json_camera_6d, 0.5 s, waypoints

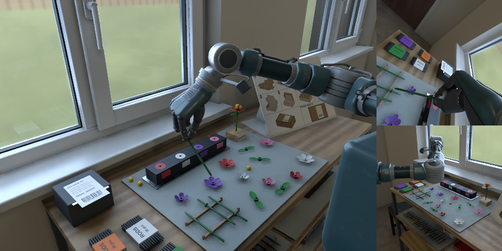R -2 28 718, -4 80 60, -86 28 -44, 0, tips 15 39 125, 16 54 126, 6 45 65, -10 42 58, -22 41 53. Base. Camera 1329, -3 -91 -42
{"arm": {"position": [-0.002, 0.028, 0.718], "rotation": [0.516, 0.529, -0.674, -0.856, 0.279, -0.436], "gripper": 0.000, "thumb": [0.015, 0.039, 0.125], "index": [0.016, 0.054, 0.126], "middle": [0.006, 0.045, 0.065], "ring": [-0.010, 0.042, 0.058], "little": [-0.022, 0.041, 0.053]}, "base": [0.000, 0.000, 0.000]}

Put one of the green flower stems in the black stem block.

{"arm": {"position": [-0.018, -0.056, 0.770], "rotation": [0.329, 0.853, -0.404, -0.916, 0.185, -0.356], "gripper": 0.000, "thumb": [0.017, 0.049, 0.122], "index": [0.018, 0.044, 0.123], "middle": [0.006, 0.045, 0.064], "ring": [-0.010, 0.041, 0.058], "little": [-0.021, 0.041, 0.052]}, "base": [0.000, 0.000, 0.000]}
